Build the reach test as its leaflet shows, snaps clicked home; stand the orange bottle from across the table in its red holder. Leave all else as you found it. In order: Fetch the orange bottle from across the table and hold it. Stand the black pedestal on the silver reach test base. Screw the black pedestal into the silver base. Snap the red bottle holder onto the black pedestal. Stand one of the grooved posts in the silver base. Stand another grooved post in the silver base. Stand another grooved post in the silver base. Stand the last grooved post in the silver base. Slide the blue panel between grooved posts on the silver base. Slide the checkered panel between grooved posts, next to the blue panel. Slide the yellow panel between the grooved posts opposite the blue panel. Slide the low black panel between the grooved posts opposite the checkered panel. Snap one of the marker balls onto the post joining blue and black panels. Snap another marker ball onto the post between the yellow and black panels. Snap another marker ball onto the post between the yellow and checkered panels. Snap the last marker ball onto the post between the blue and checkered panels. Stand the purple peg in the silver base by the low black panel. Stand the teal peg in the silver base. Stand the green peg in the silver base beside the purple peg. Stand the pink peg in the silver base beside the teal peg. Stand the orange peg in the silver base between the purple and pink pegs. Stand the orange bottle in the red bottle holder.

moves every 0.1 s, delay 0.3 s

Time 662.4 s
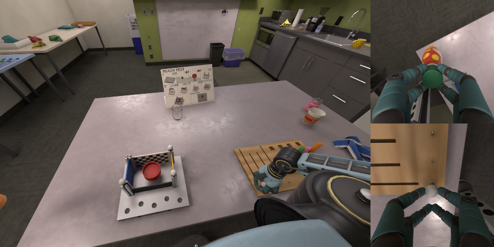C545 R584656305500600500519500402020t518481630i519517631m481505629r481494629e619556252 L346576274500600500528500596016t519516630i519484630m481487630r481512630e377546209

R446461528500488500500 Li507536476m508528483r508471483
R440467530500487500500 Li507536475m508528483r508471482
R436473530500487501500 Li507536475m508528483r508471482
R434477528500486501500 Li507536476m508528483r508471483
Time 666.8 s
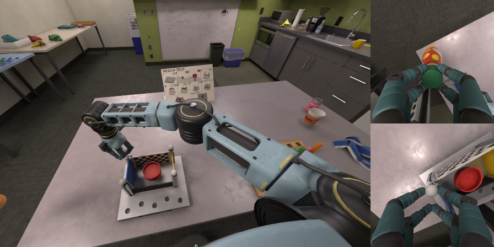C545 R432628325500600500594500466020t518481630i519517631m481505629r481494629e507564308 L347576274500600500528500596016t519516630i519484630m481487630r481512630e378546208

Li507536476m508528483r508471483
Li507536475m508528483r508471482
Li507536475m508528483r508471482
R502500499501500501500 Li507536476m508528483r508471483
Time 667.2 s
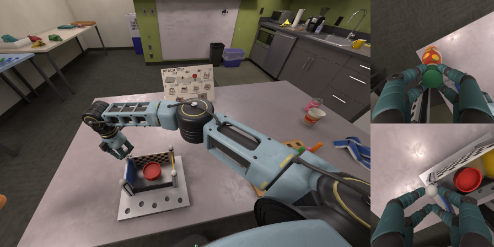C545 R432628325500600500594500466020t518481630i519517631m481505629r481494629e507563308 L347576274500600500528500596016t519516630i519484630m481487630r481512630e378546208

R503502498501500503500 Li507536476m508528483r508471483
R503504497 Li507536476m508528483r508471483
R503505498501500502500 Li507536475m508528483r508471483
R502505498 Li507536475m508528483r508471482
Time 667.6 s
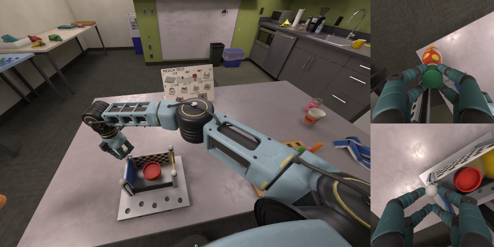C545 R432628325499600500594501466020t518481630i519517631m481505629r481494629e508564309 L347576274500600500528500596016t519516630i519484630m481487630r481512630e378546208

R502505499 Li507536476m508528483r508471483
R502506499 Li507536476m508528483r508471483
R502506499 Li507536476m508528483r508471483
R502506499 Li507536476m508528483r508471483
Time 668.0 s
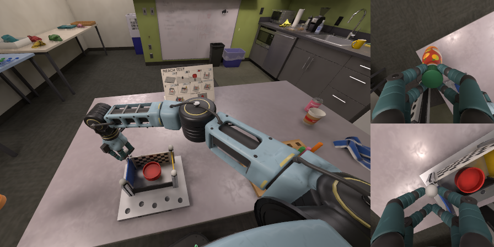C545 R432630324498600501594503466020t518481630i519517631m481505629r481494629e509564310 L347576274500600500528500596016t519516630i519484630m481487630r481512630e378546208

R502506499 Li507536476m508528483r508471483
R502505499 Li507536475m508528483r508471482
Li507536475m508528483r508471483
Li507536476m508528483r508471483
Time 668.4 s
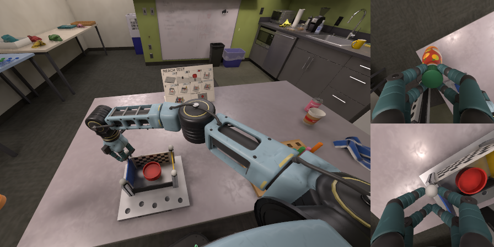C545 R432632324498600501594503467020t518481630i519517631m481505629r481494629e509565309 L347576274500600500528500596016t519516630i519484630m481487630r481512630e378546208

Li507536476m508528483r508471483
Li507536476m508528483r508471483
Li507536475m508528483r508471483
Rt500511496i500483493m500487493r500513493 Li507536475m508528483r508471482
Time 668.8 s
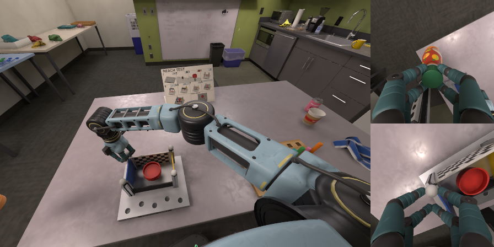C545 R432633324498600501594503467020t518481630i519517631m481505629r481494629e508566309 L347576274500600500528500596016t519516630i519484630m481487630r481512630e378546208

R503500499t500518493i500473487m500478487r500522487 Li507536476m508528483r508471483
R503502499t500522490i500468482m500473482r500527482 Li507536476m508528483r508471483
R502505499i500467481 Li507536476m508528483r508471483
R502506499 Li507536476m508528483r508471483
